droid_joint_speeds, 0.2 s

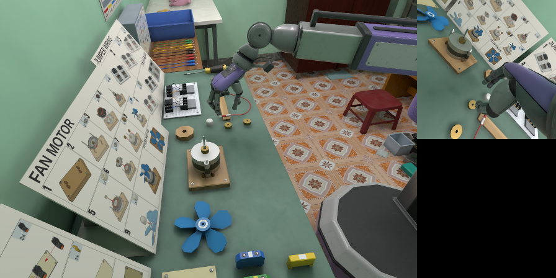R joints 17 96 126 20 -64 -35, 734 -131 92, 1 0 -100, 97 25 1, 41, tips 15 18 122, 24 74 123, 6 75 123, -9 31 78, -18 32 70. Torso joints 532. Base. Camera 816 528 538, -2 -76 -65, -99 9 -7

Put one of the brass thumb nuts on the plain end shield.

[0.09, -0.24, -0.018, 0.13, 0.16, -0.24, 0.65, 0.000, -0.004, 0.001, 0.000, 0.017, 0.002, 0.000, 0.013, 0.002, 0.000, 0.001, -0.002, -0.002, -0.002, 0.000, 0.000, 0.000, 0.000, 0.00]
